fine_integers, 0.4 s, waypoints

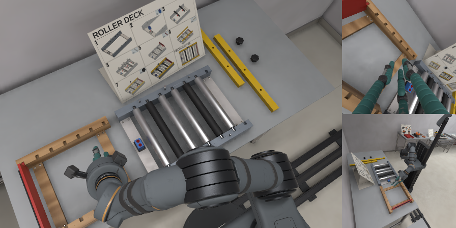R 519 320 969, 64 1 -77, 77 2 64, 28. Base. Camera 252 252 1783, 32 -23 -92, -49 -87 5
51937,31972,96909,17986,18404,6672,2797,0,0,0

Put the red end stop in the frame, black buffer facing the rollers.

51406,46698,98147,17768,18206,7012,2798,-1,-8,0
